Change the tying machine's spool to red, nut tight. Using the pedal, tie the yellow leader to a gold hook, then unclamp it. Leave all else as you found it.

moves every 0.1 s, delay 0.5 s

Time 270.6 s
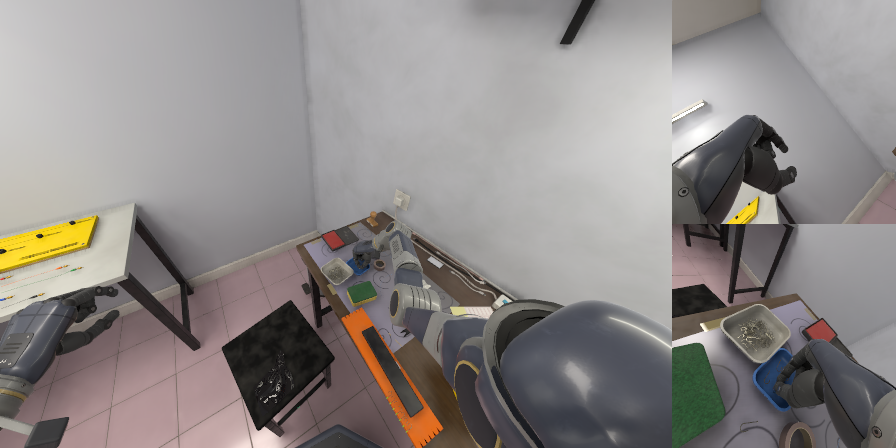C541 R525682393498599489417505555000t515541624i517554625m506543570r490540562l479540556e544616313 L397595302495565576504576436012t515473624i515434625m506456574r490460566l479461560e434633201 E477541

Rt500506498m500500497r500500497l500500498
Rt500505499i500498499
Rt500504499i499500500m500501500r499500500
Ri500501500m500500502l501500501
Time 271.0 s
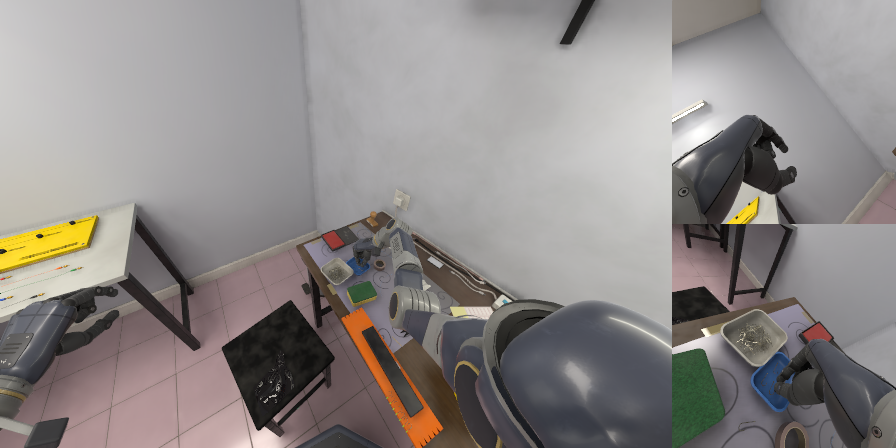C541 R525677393498599489417505555000t515541625i517553626m506543574r490540566l479539560e543617312 L397595302495565576504576436012t515473624i515434625m506456574r490460566l479461560e434633201 E477541

Rt500504499r500500502
Rt501505498i501498499
Rt500504499i500501500
Rt500503499
hold
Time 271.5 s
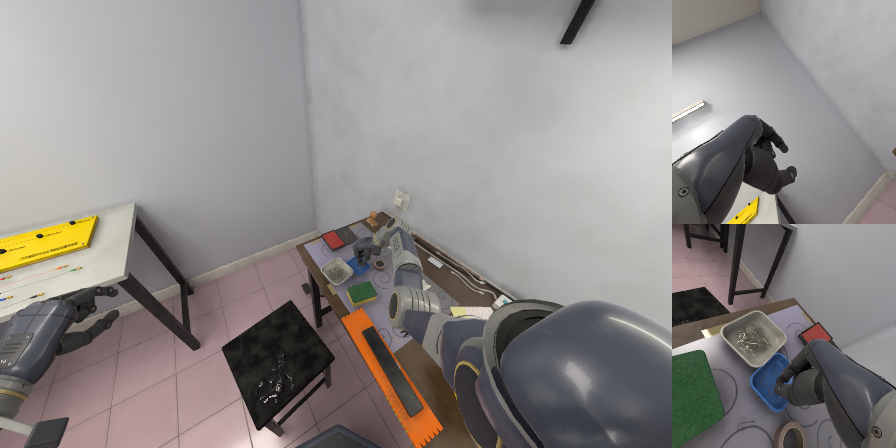C541 R525677393498599489417505555000t515539625i517551625m506544572r490540564l478539558e543617312 L397595302495565576504576436012t515473624i515434625m506456574r490460566l479461560e434633201 E477541

Rm500500501l500500501
Rr500500501
hold
hold
hold
hold
hold
hold
hold
hold
hold
hold
Rt500503499
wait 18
R501500498501495501500
R502500497501490502500t500502499i500503501
R502500496501488502500t500498499i499507501
R502501497501488501500t500496499i498511501
R501504497500492501500t500495500i499508500
R500506499t500497500
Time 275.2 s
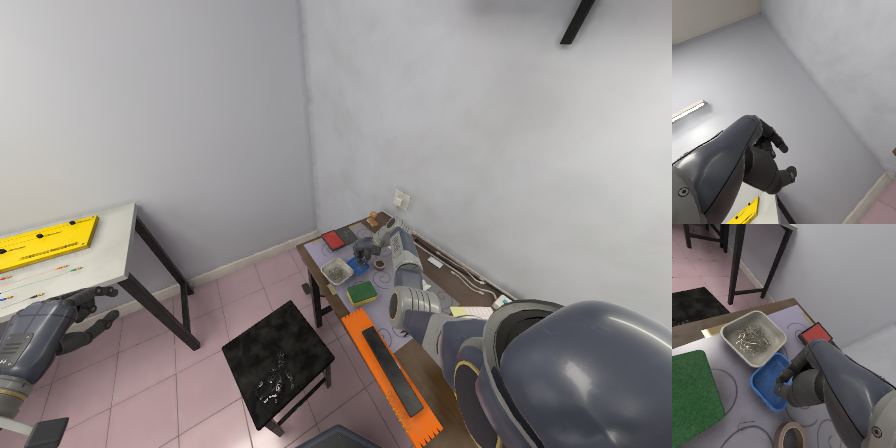C541 R525677393498599489417505555000t514539625i517550625m506543574r490540566l479539560e543617312 L397595302495565576504576436012t515473624i515434625m506456574r490460566l479461560e434633201 E477541

R500506499i500502498
R500504499
R500503499t501501500
R500503499
